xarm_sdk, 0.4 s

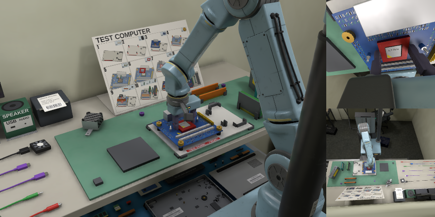R 464 52 47, 1 0 -100, -4 -100 0, 55. Base. Camera -257 564 625, 73 -46 -50, -55 -84 -2
arm.set_servo_cartesian([464.0, 52.1, 46.9, -179.8, -0.4, -2.1])
arm.set_gripper_position(645)
base.move(0.0, 0.0, 0.0)

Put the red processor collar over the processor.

arm.set_servo_cartesian([464.3, 52.1, 45.9, -179.8, -0.4, -2.1])
arm.set_gripper_position(822)
